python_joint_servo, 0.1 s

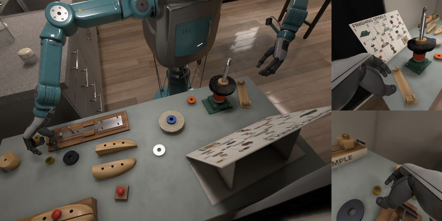R joints 40 99 -67 73 59 -24 112, 389 -792 55, 45 0 -89, 0 -100 0, 27, tips 15 18 124, 15 76 125, 7 43 74. L joints 100 66 -97 119 88 -38 35, 481 161 131, -20 -41 -89, -90 44 0, 33, tips 15 -23 124, 23 -71 125, 7 -71 125. Torso joints 210. Base. Camera 865 -467 661, -56 22 -80, 43 90 -5
right.servo_j([0.706, 1.722, -1.178, 1.269, 1.029, -0.423, 1.947])
right.gripper.move(0.027)
right.move_thumb(0.015, 0.018, 0.124)
right.move_index(0.015, 0.076, 0.125)
right.move_middle(0.007, 0.043, 0.074)
left.servo_j([1.739, 1.153, -1.689, 2.081, 1.541, -0.656, 0.609])
left.gripper.move(0.033)
left.move_thumb(0.015, -0.023, 0.124)
left.move_index(0.023, -0.071, 0.125)
left.move_middle(0.007, -0.071, 0.125)
torso.move(0.210)
base.move(0.000, 0.000, 0.000)

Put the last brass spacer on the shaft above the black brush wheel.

right.servo_j([0.706, 1.707, -1.172, 1.250, 1.034, -0.425, 1.932])
right.gripper.move(0.026)
right.move_middle(0.007, 0.044, 0.074)
left.gripper.move(0.034)
left.move_thumb(0.016, -0.024, 0.124)
left.move_middle(0.007, -0.072, 0.125)
